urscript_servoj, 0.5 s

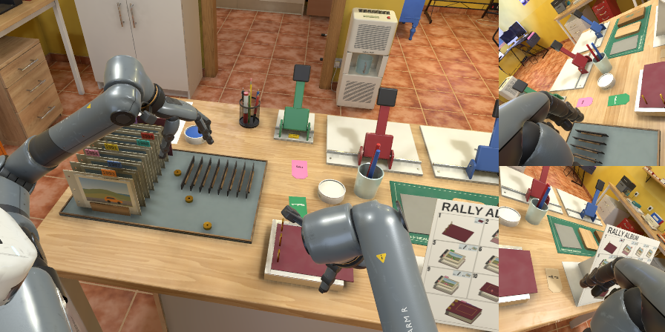R joints 72 50 -44 101 -124 93 -124, 571 -47 264, 0 0 -100, 100 0 0, 96, tips 17 -13 122, 29 106 123, 6 107 125, -18 107 121. L joints 1 74 30 130 76 -93 32, 467 389 320, 0 0 -100, -100 0 0, 96, tips 17 13 122, 29 -106 123, 6 -107 125, -18 -107 121. Torso joints 600. Base. Camera 173 -267 870, 45 61 -65, 82 -57 3
servoj([1.2528, 0.8643, -0.7676, 1.7619, -2.1628, 1.6251, -2.1663]) # right
rq_move(0) # right
set_thumb([0.017, -0.013, 0.122]) # right
set_index([0.029, 0.106, 0.123]) # right
set_middle([0.006, 0.107, 0.125]) # right
set_ring([-0.018, 0.107, 0.121]) # right
servoj([0.0250, 1.2992, 0.5267, 2.2694, 1.3270, -1.6297, 0.5501]) # left
rq_move(0) # left
set_thumb([0.017, 0.013, 0.122]) # left
set_index([0.029, -0.106, 0.123]) # left
set_middle([0.006, -0.107, 0.125]) # left
set_ring([-0.018, -0.107, 0.121]) # left
set_torso([0.600])
set_base([0.000, 0.000, 0.0000])

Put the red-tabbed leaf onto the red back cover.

servoj([1.2482, 0.8653, -0.7680, 1.7503, -2.1625, 1.6151, -2.1762]) # right
servoj([0.0382, 1.3134, 0.5016, 2.2614, 1.3256, -1.6187, 0.5576]) # left
set_base([-0.088, -0.008, 0.1796])
